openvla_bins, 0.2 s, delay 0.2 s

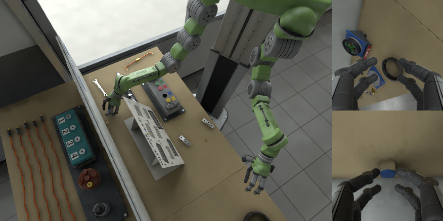R -367 3 1206, -52 62 58, 50 77 -38, 29, tips 18 -21 146, 18 23 146, -18 21 146, -18 -21 147. L 387 346 871, -23 90 37, 27 -30 91, 40, tips 18 28 147, 18 -28 147, -18 -27 147, -18 28 146. Base. Camera 1119, 3 -46 -89

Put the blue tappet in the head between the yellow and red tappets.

128 128 128 128 128 128 18 128 123 131 128 136 133 128 136 134 128 120 134 128 128 128 128 128 128 80 128 128 128 128 128 128 128 128 128 128 128 128 128 128 128
